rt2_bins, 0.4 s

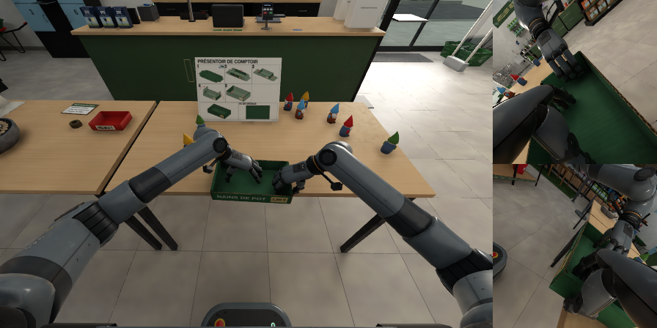R 502 -145 780, 1 6 -100, 9 99 6, 31, tips 17 26 124, 26 74 124, 6 73 124, -15 71 121. L 560 14 776, 2 -3 -100, -3 100 -3, 96, tips 18 11 122, 29 -106 123, 6 -108 124, -18 -107 121. Base. Head 0 48. Camera 126 0 1345, 67 0 -74, 0 -100 0

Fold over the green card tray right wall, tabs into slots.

0 129 125 127 119 127 128 186 128 131 128 128 128 128 128 129 129 128 128 128 128 128 128 128 128 128 26 128 128 128 128 128 128 128 128 128 128 128 128 128 128 128 128 128
